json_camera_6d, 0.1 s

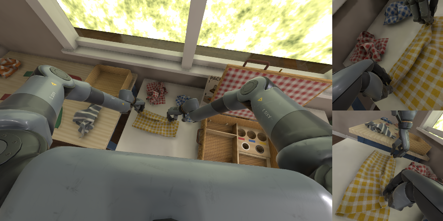R 42 69 863, -4 66 75, -87 -39 30, 0, tips 18 51 119, 24 57 124, 6 53 123, -14 43 56. L -197 6 901, -21 67 72, -59 50 -64, 0, tips 18 -42 122, 24 -58 125, 6 -55 124, -14 -42 56. Base. Head 6 63. Camera 1600, 0 -45 -89
{"right": {"position": [0.042, 0.069, 0.863], "rotation": [-0.492, 0.641, -0.589, -0.870, -0.389, 0.302], "gripper": 0.000, "thumb": [0.018, 0.051, 0.119], "index": [0.024, 0.057, 0.124], "middle": [0.006, 0.053, 0.123], "ring": [-0.014, 0.043, 0.056]}, "left": {"position": [-0.197, 0.006, 0.901], "rotation": [0.783, 0.552, -0.288, -0.587, 0.501, -0.636], "gripper": 0.000, "thumb": [0.018, -0.042, 0.122], "index": [0.024, -0.058, 0.125], "middle": [0.006, -0.055, 0.124], "ring": [-0.014, -0.042, 0.056]}, "base": [0.000, 0.000, 0.000], "head": [0.101, 1.098]}

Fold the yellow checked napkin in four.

{"right": {"position": [0.041, 0.078, 0.842], "rotation": [-0.487, 0.648, -0.586, -0.872, -0.402, 0.281], "gripper": 0.000, "thumb": [0.021, 0.070, 0.108], "index": [0.023, 0.040, 0.117], "middle": [0.006, 0.040, 0.116], "ring": [-0.013, 0.043, 0.057]}, "left": {"position": [-0.200, 0.012, 0.880], "rotation": [0.782, 0.551, -0.290, -0.596, 0.528, -0.605], "gripper": 0.000, "thumb": [0.019, -0.055, 0.116], "index": [0.024, -0.047, 0.121], "middle": [0.006, -0.048, 0.120], "ring": [-0.013, -0.042, 0.057]}, "base": [0.000, 0.000, 0.000], "head": [0.100, 1.098]}
